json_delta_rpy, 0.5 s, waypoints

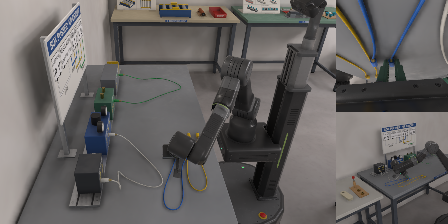R 452 347 17, -1 -64 -77, 100 -1 0, 12. Base. Camera 559 1241 791, -7 -84 -53, -100 6 3

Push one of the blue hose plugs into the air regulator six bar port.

{"arm": {"position": {"x": 12.0, "y": -14.1, "z": 59.1}, "rotation": {"roll": -0.1, "pitch": -0.3, "yaw": 6.6}, "grip": 0.00}, "base": {"forward": -0.1, "left": 0.0, "turn_left": 0.0}}
